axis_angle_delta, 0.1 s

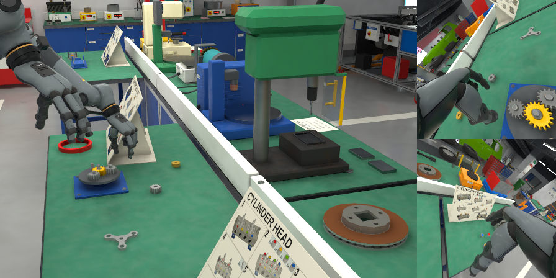R 479 -295 1256, 0 0 -100, 87 -50 0, 96, tips 17 -13 122, 29 106 123, 6 107 125, -18 107 121. L 486 382 937, 0 0 -100, -85 52 0, 34, tips 17 -11 124, 27 -81 125, 6 -43 75, -13 -40 66. Base. Camera 756 -1211 1559, 2 94 -34, 100 -2 -1

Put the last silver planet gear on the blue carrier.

right position: 0.0 0.0 0.0; rotation: -0.28 -0.10 -0.95 0.1
left position: 4.1 -0.2 -0.9; rotation: 0.00 0.00 1.00 9.1; gripper: 3.4; thumb: 0.0 0.0 0.0; index: 0.0 0.0 0.0; middle: 0.0 0.0 -0.1; ring: 0.0 0.0 0.0
base: 0.0 0.0 0.0
